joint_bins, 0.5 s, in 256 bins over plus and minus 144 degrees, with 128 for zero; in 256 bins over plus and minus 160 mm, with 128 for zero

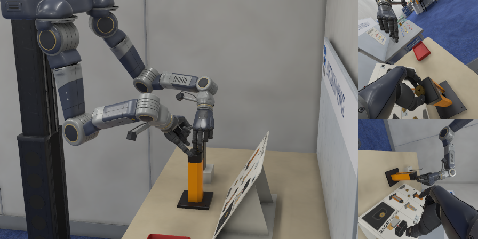R joints 15 15 7 93 51 -98 -128, 490 -190 313, 63 16 -76, -24 97 0, 59, tips 15 -4 124, 16 97 126, 6 43 74, -10 40 66, -21 39 59. L joints 29 37 -59 68 66 -75 -70, 484 68 225, -1 0 -100, -2 100 0, 22, tips 14 -27 124, 24 -63 125, 6 -64 125, -10 -41 58, -22 -41 53. Torso joints 803. Base. Camera 774 -1722 871, -19 94 -29, 98 19 -1

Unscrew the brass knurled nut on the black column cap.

128 128 128 128 128 128 128 156 128 128 128 128 128 128 128 128 128 128 128 128 128 128 128 131 109 129 147 84 139 184 19 128 127 127 128 128 128 128 129 127 128 127 127 128 128 127 128 128 128 128
